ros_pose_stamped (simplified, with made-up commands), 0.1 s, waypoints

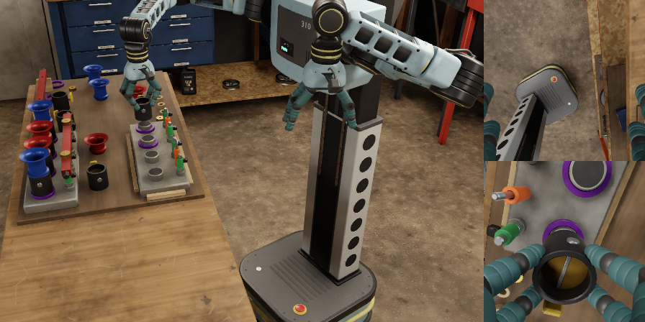R 475 -275 987, 0 0 -100, 100 -4 0, 30, tips 20 -22 129, 19 24 130, -19 24 130, -19 -24 130. L 355 353 1170, 0 0 -100, 87 -50 0, 112, tips 19 66 131, 19 -66 131, -19 -66 131, -19 66 131. Base. Camera 1055 1070 1702, -48 -69 -54, -82 57 1
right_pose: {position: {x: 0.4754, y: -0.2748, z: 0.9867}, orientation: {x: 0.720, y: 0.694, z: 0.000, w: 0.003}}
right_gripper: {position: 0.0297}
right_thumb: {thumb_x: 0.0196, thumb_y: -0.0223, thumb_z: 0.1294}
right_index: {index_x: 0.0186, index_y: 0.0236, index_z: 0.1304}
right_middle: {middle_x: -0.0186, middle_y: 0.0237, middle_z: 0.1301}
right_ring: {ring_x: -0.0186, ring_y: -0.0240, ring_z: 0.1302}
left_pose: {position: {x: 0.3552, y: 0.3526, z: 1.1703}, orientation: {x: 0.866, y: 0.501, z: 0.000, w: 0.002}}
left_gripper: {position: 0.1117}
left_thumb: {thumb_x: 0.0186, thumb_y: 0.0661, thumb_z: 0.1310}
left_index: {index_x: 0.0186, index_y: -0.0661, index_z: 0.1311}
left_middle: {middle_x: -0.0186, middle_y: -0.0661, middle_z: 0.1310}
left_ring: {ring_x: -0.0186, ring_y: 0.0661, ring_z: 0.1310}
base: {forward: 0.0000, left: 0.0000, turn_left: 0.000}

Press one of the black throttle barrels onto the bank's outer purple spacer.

right_pose: {position: {x: 0.4750, y: -0.2748, z: 0.9742}, orientation: {x: 0.722, y: 0.692, z: 0.000, w: 0.002}}
right_gripper: {position: 0.0147}
right_thumb: {thumb_x: 0.0186, thumb_y: 0.0038, thumb_z: 0.1174}
right_index: {index_x: 0.0186, index_y: -0.0205, index_z: 0.1029}
right_middle: {middle_x: -0.0186, middle_y: -0.0183, middle_z: 0.1061}
right_ring: {ring_x: -0.0186, ring_y: 0.0191, ring_z: 0.1052}
left_pose: {position: {x: 0.3554, y: 0.3532, z: 1.1701}, orientation: {x: 0.869, y: 0.495, z: 0.000, w: -0.001}}
base: {forward: 0.0007, left: 0.0000, turn_left: 0.000}
